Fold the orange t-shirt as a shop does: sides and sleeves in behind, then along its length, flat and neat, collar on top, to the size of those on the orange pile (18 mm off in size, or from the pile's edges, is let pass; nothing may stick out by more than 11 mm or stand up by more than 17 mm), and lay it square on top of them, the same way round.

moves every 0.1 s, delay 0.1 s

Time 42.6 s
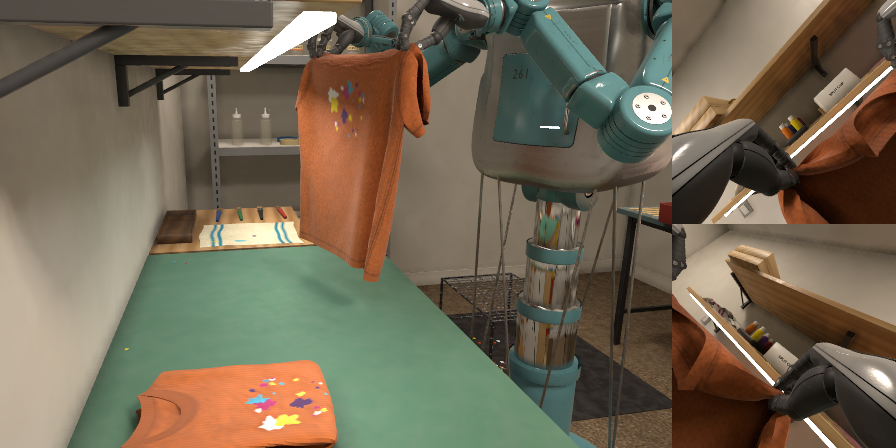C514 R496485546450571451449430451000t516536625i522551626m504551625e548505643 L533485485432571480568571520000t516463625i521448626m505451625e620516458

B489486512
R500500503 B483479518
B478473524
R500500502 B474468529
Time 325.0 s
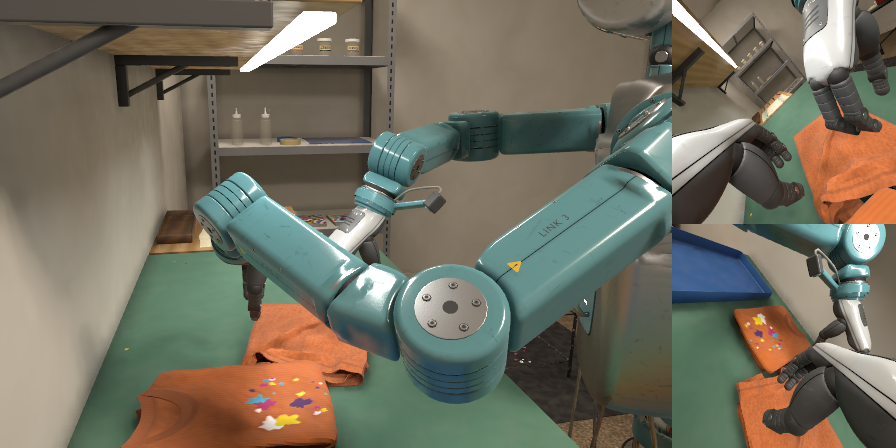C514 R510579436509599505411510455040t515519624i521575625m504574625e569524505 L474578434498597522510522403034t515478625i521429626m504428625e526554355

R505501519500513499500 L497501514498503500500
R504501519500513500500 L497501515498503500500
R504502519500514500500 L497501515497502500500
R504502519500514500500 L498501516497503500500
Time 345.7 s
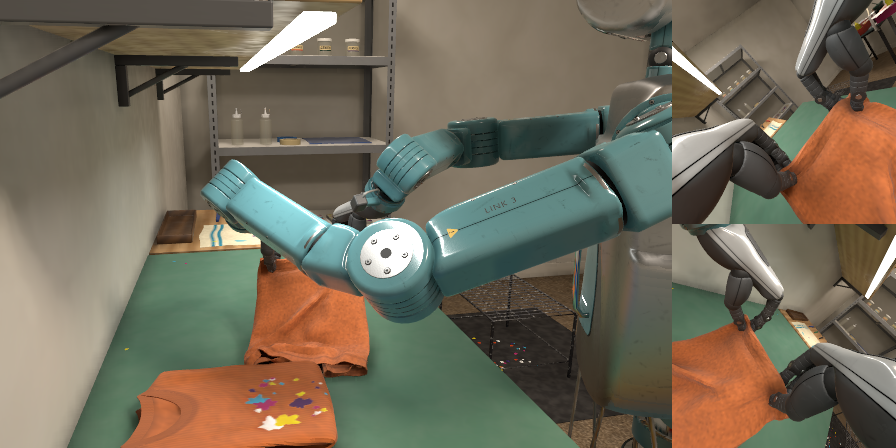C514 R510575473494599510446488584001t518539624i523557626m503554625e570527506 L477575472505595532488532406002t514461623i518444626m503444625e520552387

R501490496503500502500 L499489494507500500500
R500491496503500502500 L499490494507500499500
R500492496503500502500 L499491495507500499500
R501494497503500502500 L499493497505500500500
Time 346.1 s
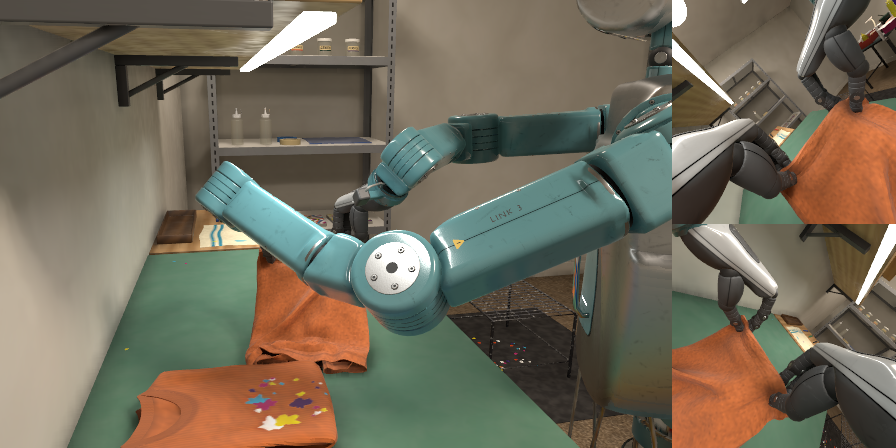C514 R510570471491599514447483583001t518539624i523557626m503554625e569525503 L477570470506591542488542410002t514461623i518444626m503444625e520554384

R501497499 L499496498503500500500
hold
hold
hold
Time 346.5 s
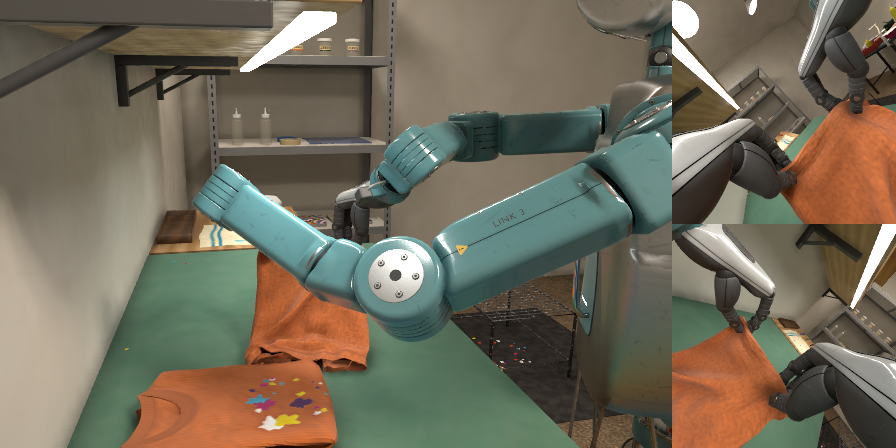C514 R510569470489598517448480583001t518539623i523557626m503554625e568524502 L477569469507588546488547412002t514461623i518444626m503444625e521555383

hold
R500498500 L499498500
R501493500e503502499 L499493500e502494503
R501485499e506504497 L500485500e505487506
R501479500e508501495 L501478500e506480508
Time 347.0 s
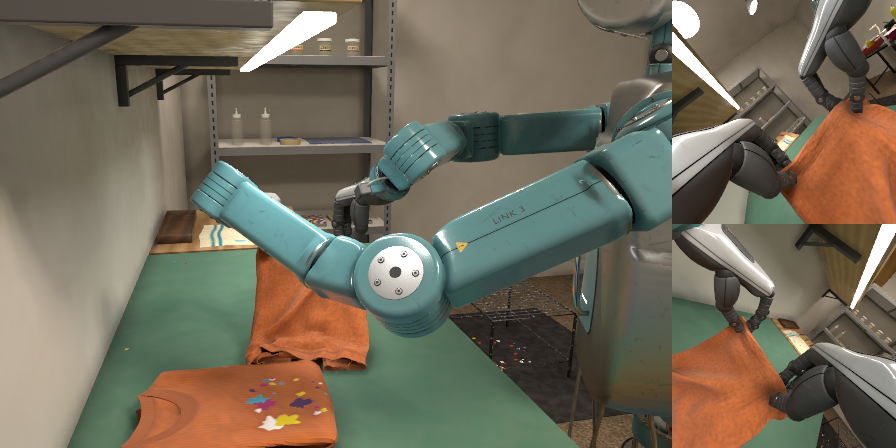C514 R510567470489598517448480583001t518539623i523557626m503554625e569524502 L477566469506588546488547412002t514461623i518444626m503444625e521554383

R501475500e508495495 L501474500e506477508
R501475500e507490495 L500475500e505476508
R500477500e507488495 L499477500e505476507
R500479500e507489495 L499479500e505477506
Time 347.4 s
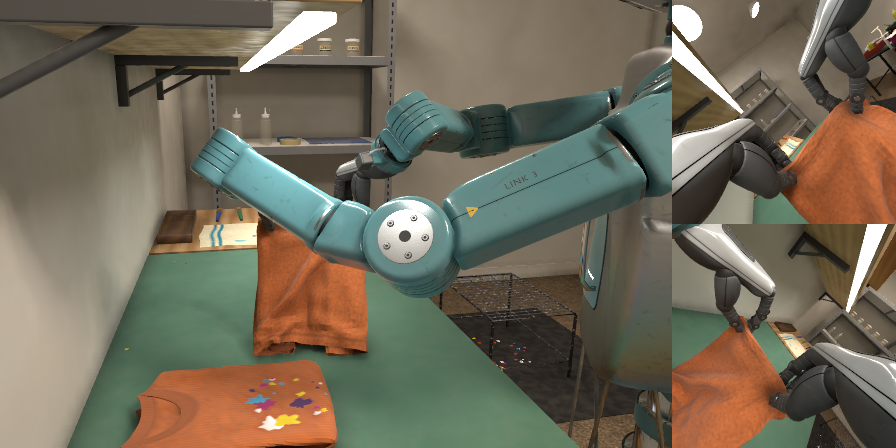C514 R510556470489598517448480583001t518539623i523557626m503554625e572522500 L477556469507588546488547413002t514461623i518444626m503444625e523544386

R500482500e507490495 L500481500500500501500e505478505
R500481500e507490494 L500481500e505477505
R500480500e507490494 L499481500e504475506
R501481500e507491493 L499480500e504475506
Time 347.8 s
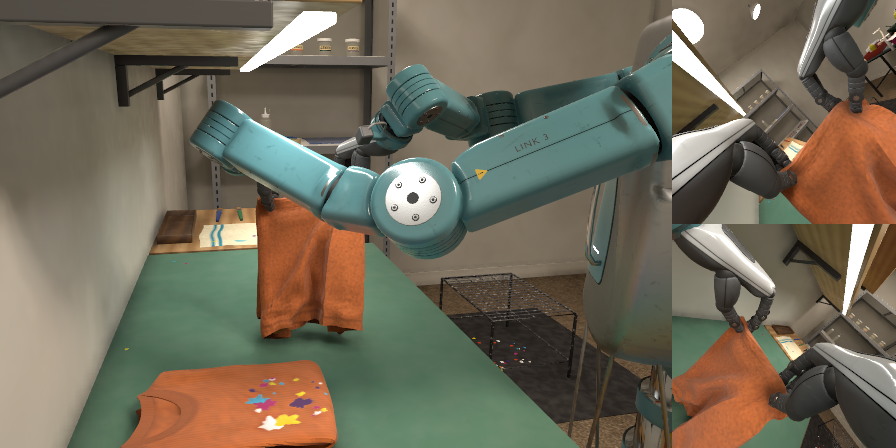C514 R510547470489598517448480583001t518539623i523557626m503554625e575517497 L477547469506588547488547413002t514461623i518444626m503444625e525534389

R500482500e507493492 L499481500e504476506
R500483500e508495491 L500483501e504477506
R500488500e509497490 L499487500e505478507
R500495500e507501493 L499495500500500499500e504486506
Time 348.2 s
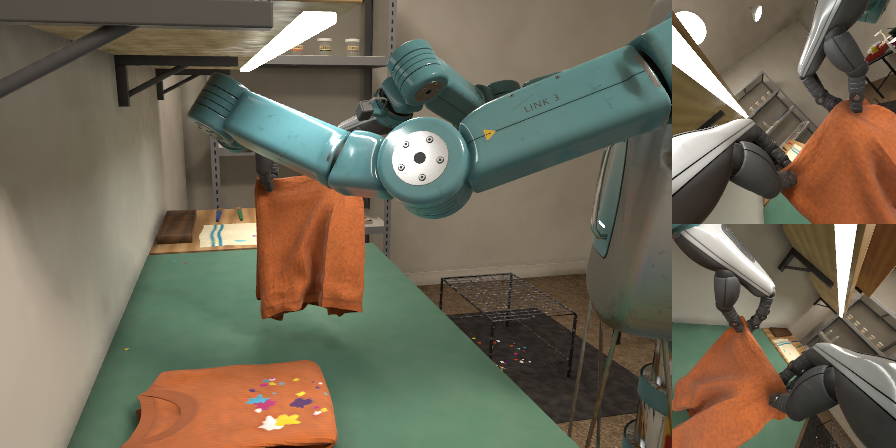C514 R510539470489598517448480583001t518539623i523557626m503554625e577513493 L477539469506588546488547413002t514461623i518444626m503444625e527524391

Re503503497 Le502496503
hold
hold
hold
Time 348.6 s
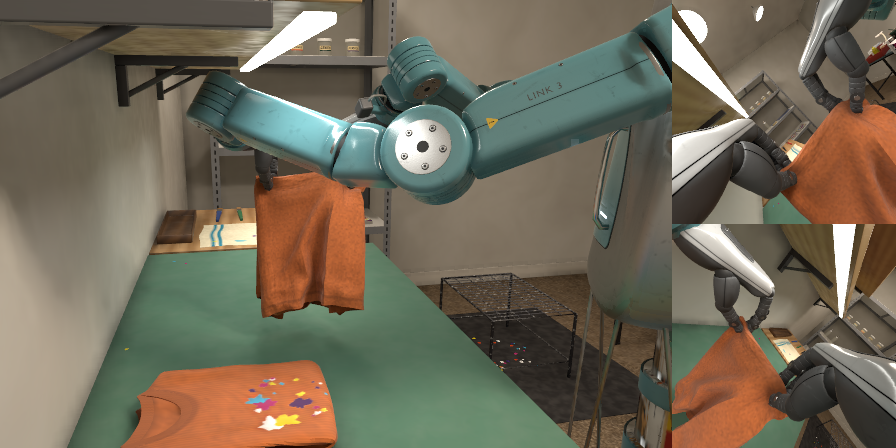C514 R509539470490598517448480583001t518539623i523557626m503554625e579513491 L477539469507588546488547412002t514461623i518444626m503444625e528521393

hold
hold
hold
hold
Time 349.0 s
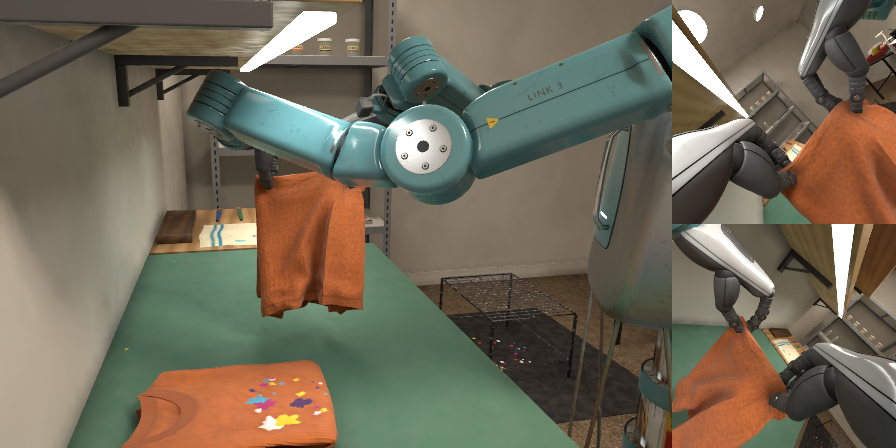C514 R510539470489598517448480583001t518539623i523557626m503554625e579513491 L477539469507588546488547412002t514461623i518444626m503444625e528521393

hold
hold
hold
hold
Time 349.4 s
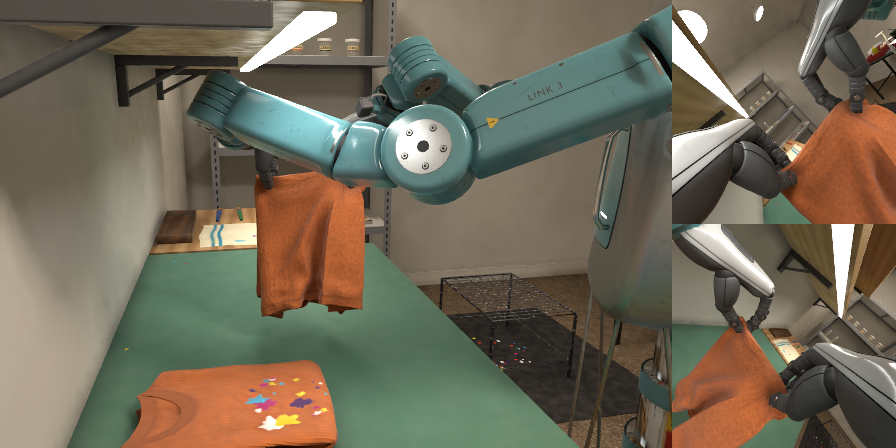C514 R510539470489598517448480583001t518539623i523557626m503554625e579513491 L477539469507588546488547412002t514461623i518444626m503444625e528521393

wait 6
R500499501500499500500 L500498500501498501500
R500499502501498501500e499497505 L499498500501497501500
R499499503e500495508 L498499499502497500500
R499500503501498501500e499495508 L498499499502497500500
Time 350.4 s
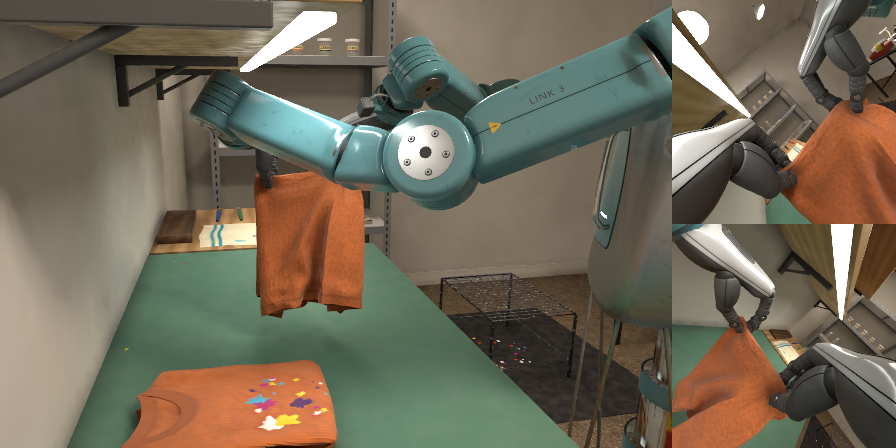C514 R509539471488598518446479582001t518539623i523557626m503554625e579513492 L477539469505588547490548413002t514461623i518444626m503444625e529522392

R499500503502497501500e500496508 L498499499502497500500
R499499504502497502500 L498498498502496500500
R499498504502497502500e500496509 L498498498503495500500
R499499504502497501500e499494509 L498499498503495500500
